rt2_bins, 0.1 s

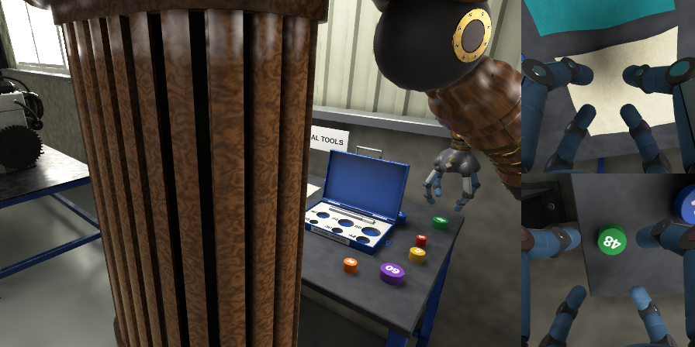R 798 -174 113, 0 0 -100, 70 71 0, 89, tips 0 -54 179, 55 0 179, 0 55 179, -55 0 179. L 559 421 158, 0 0 -100, -58 82 0, 53, tips 0 36 179, 36 0 179, 0 -36 179, -36 0 179. Base. Camera -367 -380 579, 69 64 -36, 68 -73 1

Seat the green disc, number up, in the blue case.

0 128 129 119 128 128 130 155 128 130 128 126 128 128 128 126 128 130 128 128 128 128 128 128 128 128 187 128 128 128 128 128 128 128 128 128 128 128 128 128 128 128
